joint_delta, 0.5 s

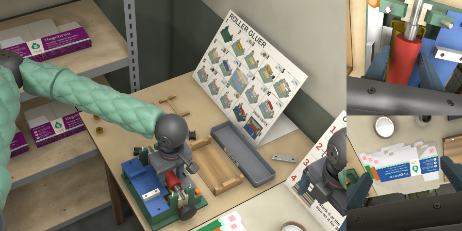R joints 98 28 -85 100 -82 97 -107, 752 2 303, 0 0 -100, 0 -100 0, 110. L joints 78 73 -85 129 83 -87 -34, 575 359 99, 0 0 -100, -100 0 0, 45. Torso joints 629. Base. Camera 226 -247 1103, 35 59 -73, 87 -49 1

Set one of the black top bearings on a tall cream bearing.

L526562546488557460616493 B500500500
